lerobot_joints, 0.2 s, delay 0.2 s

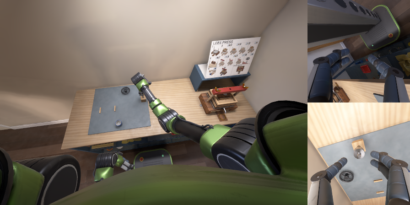R joints -25 30 69 -24 -67 -141, 661 10 970, 0 0 -100, -98 19 0, 55, tips 0 -37 145, 12 36 146, -12 36 146. L joints -2 -53 135 -1 -74 -130, 110 155 917, -32 -47 -82, 60 57 -56, 44, tips 0 31 146, 12 -30 147, -12 -30 147. Torso joints 737. Base. Head -9 60. Camera 98 -9 1726, 49 -7 -87, -15 -99 0
{"right_j1.pos": -25.5, "right_j2.pos": 30.3, "right_j3.pos": 69.2, "right_j4.pos": -24.2, "right_j5.pos": -67.4, "right_j6.pos": -140.7, "right_grip.pos": 44, "right_thumb_x.pos": 0.0, "right_thumb_y.pos": -36.7, "right_thumb_z.pos": 145.3, "right_index_x.pos": 11.5, "right_index_y.pos": 35.7, "right_index_z.pos": 146.2, "right_middle_x.pos": -11.5, "right_middle_y.pos": 35.7, "right_middle_z.pos": 146.2, "left_j1.pos": -1.8, "left_j2.pos": -53.0, "left_j3.pos": 135.5, "left_j4.pos": -0.6, "left_j5.pos": -74.3, "left_j6.pos": -130.4, "left_grip.pos": 35, "left_thumb_x.pos": 0.0, "left_thumb_y.pos": 31.1, "left_thumb_z.pos": 145.8, "left_index_x.pos": 11.5, "left_index_y.pos": -29.7, "left_index_z.pos": 146.6, "left_middle_x.pos": -11.5, "left_middle_y.pos": -29.6, "left_middle_z.pos": 146.5, "t1.pos": 736.8, "forward.pos": 0.0, "left.pos": 0.0, "turn_left.pos": 0.0, "pan.pos": -8.5, "tilt.pos": 60.1}

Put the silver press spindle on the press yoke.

{"right_j1.pos": -25.7, "right_j2.pos": 30.4, "right_j3.pos": 61.5, "right_j4.pos": -26.4, "right_j5.pos": -60.8, "right_j6.pos": -136.4, "right_grip.pos": 44, "right_thumb_x.pos": 0.0, "right_thumb_y.pos": -36.8, "right_thumb_z.pos": 145.4, "right_index_x.pos": 11.5, "right_index_y.pos": 36.0, "right_index_z.pos": 146.2, "right_middle_x.pos": -11.5, "right_middle_y.pos": 36.0, "right_middle_z.pos": 146.2, "left_j1.pos": -1.8, "left_j2.pos": -53.0, "left_j3.pos": 135.5, "left_j4.pos": -0.6, "left_j5.pos": -74.3, "left_j6.pos": -130.3, "left_grip.pos": 35, "left_thumb_x.pos": 0.0, "left_thumb_y.pos": 30.6, "left_thumb_z.pos": 145.9, "left_index_x.pos": 11.5, "left_index_y.pos": -30.1, "left_index_z.pos": 146.5, "left_middle_x.pos": -11.5, "left_middle_y.pos": -29.7, "left_middle_z.pos": 146.5, "t1.pos": 736.9, "forward.pos": -0.1, "left.pos": 0.0, "turn_left.pos": 0.0, "pan.pos": -8.5, "tilt.pos": 60.1}
